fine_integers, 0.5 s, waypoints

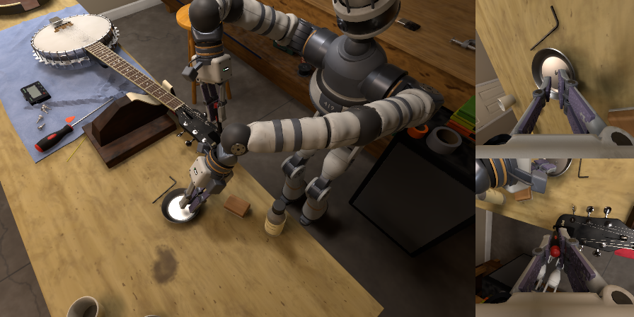R 495 -80 153, 15 30 -94, 25 -93 -26, 13. L 674 22 35, 55 -18 -82, -78 26 -57, 12. Camera 780 349 670, -37 -45 -81, -77 63 0
49528,-7957,15286,-28219,-3318,-2694,1287,67421,2238,3459,-15837,21833,-6867,1200

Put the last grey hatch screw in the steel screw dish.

49245,-6761,15067,-28224,-3318,-2703,0,66522,2907,5970,-15844,21859,-6857,1200
